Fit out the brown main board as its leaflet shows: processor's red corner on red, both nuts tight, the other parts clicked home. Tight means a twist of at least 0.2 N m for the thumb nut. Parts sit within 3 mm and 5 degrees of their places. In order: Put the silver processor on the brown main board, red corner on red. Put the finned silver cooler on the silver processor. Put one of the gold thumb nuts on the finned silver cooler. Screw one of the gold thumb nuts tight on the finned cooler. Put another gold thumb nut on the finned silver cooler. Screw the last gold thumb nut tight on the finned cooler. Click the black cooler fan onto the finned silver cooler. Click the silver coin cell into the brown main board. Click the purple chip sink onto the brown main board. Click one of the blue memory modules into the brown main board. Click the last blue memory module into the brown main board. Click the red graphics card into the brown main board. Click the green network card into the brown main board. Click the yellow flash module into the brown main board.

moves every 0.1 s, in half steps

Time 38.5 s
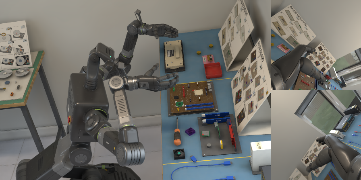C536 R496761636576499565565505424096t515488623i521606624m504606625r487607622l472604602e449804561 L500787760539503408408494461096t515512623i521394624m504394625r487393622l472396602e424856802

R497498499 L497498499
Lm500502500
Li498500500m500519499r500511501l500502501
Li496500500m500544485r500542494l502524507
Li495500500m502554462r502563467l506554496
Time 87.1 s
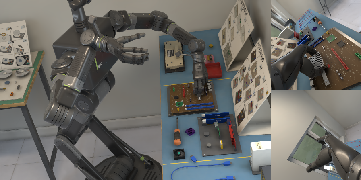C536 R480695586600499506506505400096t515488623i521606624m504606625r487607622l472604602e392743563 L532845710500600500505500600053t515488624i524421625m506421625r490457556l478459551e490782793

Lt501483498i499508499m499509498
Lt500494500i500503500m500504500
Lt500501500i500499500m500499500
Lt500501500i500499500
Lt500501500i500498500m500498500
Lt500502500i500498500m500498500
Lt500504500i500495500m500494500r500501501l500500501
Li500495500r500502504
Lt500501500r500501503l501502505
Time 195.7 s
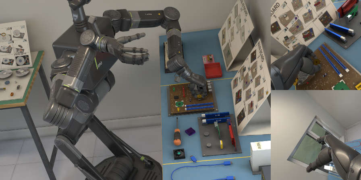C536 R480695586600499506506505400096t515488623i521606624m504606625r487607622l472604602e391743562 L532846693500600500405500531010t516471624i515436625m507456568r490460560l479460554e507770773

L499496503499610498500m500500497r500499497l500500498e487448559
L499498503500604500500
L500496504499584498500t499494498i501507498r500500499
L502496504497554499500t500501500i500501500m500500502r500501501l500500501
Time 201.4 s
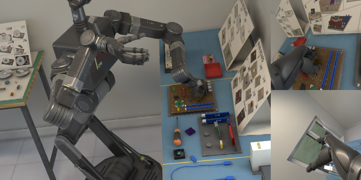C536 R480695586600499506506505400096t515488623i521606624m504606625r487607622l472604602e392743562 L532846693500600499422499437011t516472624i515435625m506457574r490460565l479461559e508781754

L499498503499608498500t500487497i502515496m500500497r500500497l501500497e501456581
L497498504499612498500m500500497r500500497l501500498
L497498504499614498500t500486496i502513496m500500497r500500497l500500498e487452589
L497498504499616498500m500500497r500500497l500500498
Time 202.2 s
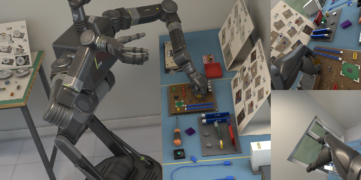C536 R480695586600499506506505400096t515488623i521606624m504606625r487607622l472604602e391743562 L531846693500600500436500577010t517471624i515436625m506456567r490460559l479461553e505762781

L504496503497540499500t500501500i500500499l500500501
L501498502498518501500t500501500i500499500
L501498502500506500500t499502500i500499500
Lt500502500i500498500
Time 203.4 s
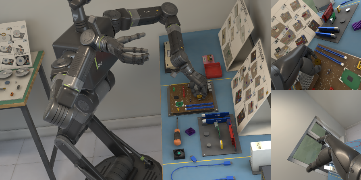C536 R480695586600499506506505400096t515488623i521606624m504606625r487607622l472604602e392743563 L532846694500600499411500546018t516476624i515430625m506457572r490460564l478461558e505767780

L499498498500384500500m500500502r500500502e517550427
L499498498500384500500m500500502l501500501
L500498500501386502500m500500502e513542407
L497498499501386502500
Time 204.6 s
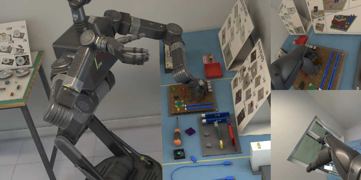C536 R480695586600499506506505400096t515488623i521606624m504606625r487607622l472604602e392743563 L532846693500600499428499431012t516472624i515434625m506457574r490460566l479461559e507783751

L499498503499596498500t501489497i502513496m500500497r500500497e506462570
L499498503499608498500t500487496m500500497r500500497l501500497
L497498504500614500500t500486496i502513496m500500497r500500497e494452590
L497498504499616498500m500500497r500500497l501499498
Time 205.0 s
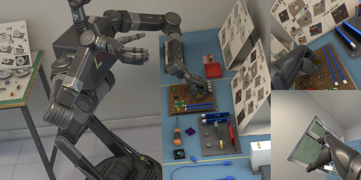C536 R480695586600499506506505400096t515488623i521606624m504606625r487607622l472604602e391743562 L532846693500600500400500501010t517471624i516436625m507457570r490460562l479461556e507775767

L499498503499616498500t499487496m500500497r500500497l500500498e484450584
L499498503499614498500m500500497r500500497l500500498
L500498504499608498500
L500498504499596498500t499490498i501510498m500500498l500500499e500446525
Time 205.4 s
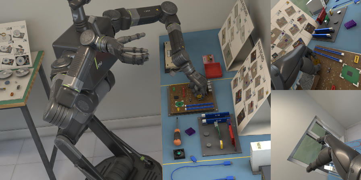C536 R480695586600499506506505400096t515488623i521606624m504606625r487607622l472604602e391743562 L531846693501600500430501571010t517470624i516436625m507456567r490460559l479460554e504766781

L502498504497568499500t499497499i500504499m500500501r500500501
L504496503498540501500t500501500i500500499l500500501
L504498503500510500500t500502500i500499500
L501498502500486500500t499502500i500499500
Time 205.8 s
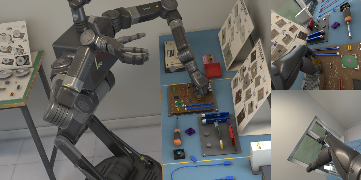C536 R480695586600499506506505400096t515488623i521606624m504606625r487607622l472604602e392743562 L532846693501600500448501585013t518473624i516434625m507456568r490460560l478460554e506759781

L499500503500454500500t499501500i500499500
L501500502498426501500i500499500
L500498500498404501500e501550472
L499498498498390501500
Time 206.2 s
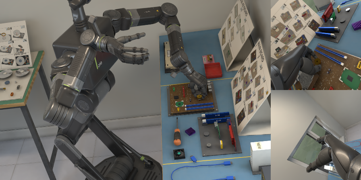C536 R480694586600499506506505400096t515488623i521606624m504606625r487607622l472604602e392743563 L532846694500600499411501546014t517473624i516433625m507456568r490460560l478460555e504767781

L499498498500384500500t499501500m500500502r500500501l501500501
L499500498501384502500e519548413
L499498498501386502500t499501500i500499500m500500502r500500502l500500502
L499498498501386502500m500500502r500500502
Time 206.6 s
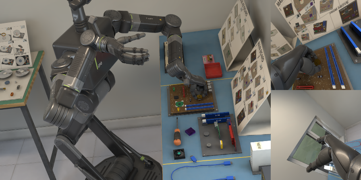C536 R480695586600500506506505400096t515488623i521606624m504606625r487607622l472604602e392743563 L532846693500600498406499466016t516475624i516432625m507457570r490460562l479460556e507777765

L498498501501392502500e500540411
L496498502503402501500t499498500i499502500m500500504r500500503l500501503
L496498502503430501500t499496500i499504500r500500503
L496500500501460502500i500505500
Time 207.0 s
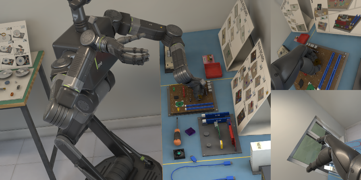C536 R480695586600499506506505400096t515488623i521606624m504606625r487607622l472604602e392743563 L532846693500600499439499421013t515473624i515433625m507457574r490460565l478461559e506785750

L500498500501490502500t500496500i500505500
L499500503500514500500t501497499i501505499
L499498503500546500500t501492498i501510497m500500497r500500498l501499498e507480530
L499498503500574500500t502487496i503514495r500500497l501499497
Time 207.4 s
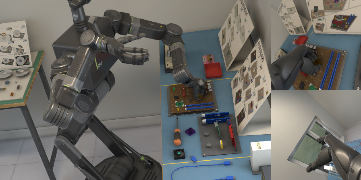C536 R480695586600499506506505400096t515488623i521606624m504606625r487607622l472604602e391743562 L532846693500600499428499431011t516471624i515436625m507457573r490460565l479461558e507784752

L500498500499596498500i502513496m500500497r500500497
L498498501499608498500t500486496i502513496m500500497r500500497l501500498e502456583
L498498501499614498500m500500497r500500497l500500498
L498498501499616498500m500500497r500500497l500500498
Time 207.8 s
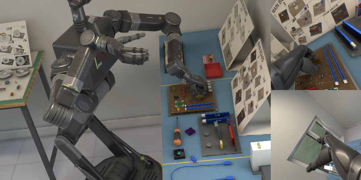C536 R480695586600499506506505400096t515488623i521606624m504606625r487607622l472604602e391743562 L532846693500600500400500501010t515471624i515436625m507456569r490460561l479460555e507776767

L498498501499614498500m500500497r500500497l500500498e484452584
L499498503499614498500
L499498503500608500500m500500497r500499497l500499498
L499498503500596500500t501490497i502510497r500499499e501446522
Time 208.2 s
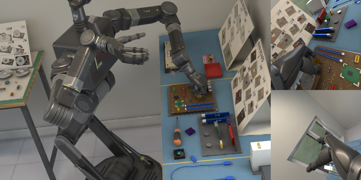C536 R480695586600499506506505400096t515488623i521606624m504606625r487607622l472604602e392743563 L532846693501600500430500572010t515470624i515435625m507456565r490460558l479460553e504766781

L501498502497568499500t500497499i501504499m500500501r500500501l501500500
L503496501497538499500t500501500i500501500l500501501
L500498500498516501500t499502500i499499500
Lt499502500i500499500l500500501
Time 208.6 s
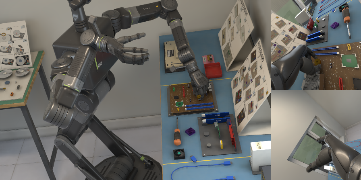C536 R480695586600499506506505400096t515488623i521606624m504606625r487607622l472604602e392743562 L532846693501600499451501587013t516473624i515434625m507456567r491460559l478461553e505759782

Lt499502500i500498500
L500498500500500500500
Lt500501500i500498500m500500501r500500501
Lt500501500m500501503r500500502l500500502
L498498501500492500500m500501504l500500503
L498498501500480500500i500499500r500500502l500500503
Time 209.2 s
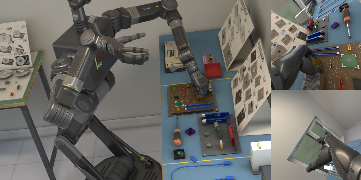C536 R480695586600499506506505400096t515488623i521606624m504606625r487607622l472604602e392743563 L532846693501600499450501587016t515475624i515431625m507457569r491460561l479460555e505760782

L498500501501454502500m499500502r500500502l500500503
L501498502501428502500t500501501m499500502
L500498500500404500500m500500502r500500502e502548474
L500498500500390500500r500500502l500500501
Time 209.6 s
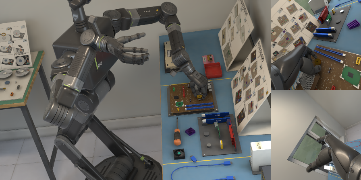C536 R480694586600499506506505400096t515488623i521606624m504606625r487607622l472604602e392743563 L532846694500600500416500554017t515476625i515430626m506458572r491460563l478460558e504768780

L499498498500386500500m500499502e517548427
L499498498500384500500r499500502
L500498500500384500500e513546407
L498500501501386502500
